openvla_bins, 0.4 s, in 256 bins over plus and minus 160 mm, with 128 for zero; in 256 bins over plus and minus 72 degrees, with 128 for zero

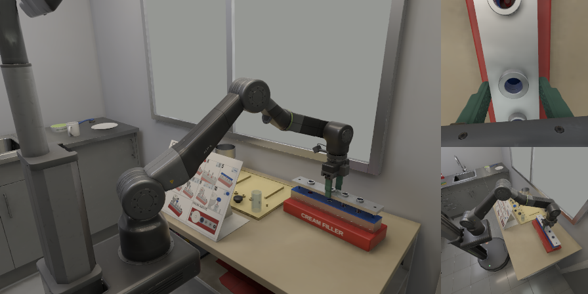R 420 165 1135, 3 95 32, 77 -22 60, 58. Base. Camera 665, -2 -95 -32

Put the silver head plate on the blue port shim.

129 131 130 128 128 128 111 128 128 128
